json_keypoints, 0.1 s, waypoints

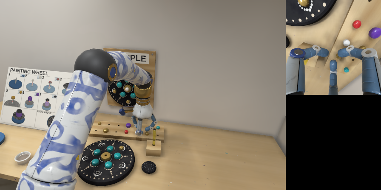R 590 12 854, -1 0 -100, 99 16 -1, 24, tips 0 -20 133, 17 10 132, -18 10 133. Base. Camera -44 -263 1377, 82 36 -44, 41 -91 1
{"arm": {"points": [591.6, 12.4, 974.3, 568.2, 8.8, 854.6, 611.9, 15.9, 854.0], "thumb": [0.0, -20.3, 132.7], "index": [17.0, 9.7, 131.9], "middle": [-17.7, 10.1, 132.5]}, "base": [0.0, 0.0, 0.000]}

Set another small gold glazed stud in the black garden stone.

{"arm": {"points": [609.2, 5.1, 967.6, 586.2, 6.6, 847.8, 629.7, 4.2, 847.3], "thumb": [0.0, -19.5, 132.1], "index": [17.0, 9.6, 132.0], "middle": [-17.4, 9.9, 132.1]}, "base": [0.3, -0.7, 0.000]}
